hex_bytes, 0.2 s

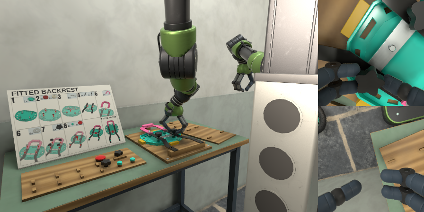R 429 124 1023, 0 100 0, -90 0 -44, 23, tips 0 -20 129, 12 20 131, -12 20 131. L 70 315 933, 0 100 -2, -91 1 41, 25, tips 0 21 128, 12 -22 130, -12 -20 129. Base. Camera 355, 0 19 98, 100 0 0

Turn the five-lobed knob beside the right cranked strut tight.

800800800800800800D0F8008008008008008008008008007FE7FC7F47F67F3B55EC2800800800800800800800800800800800800
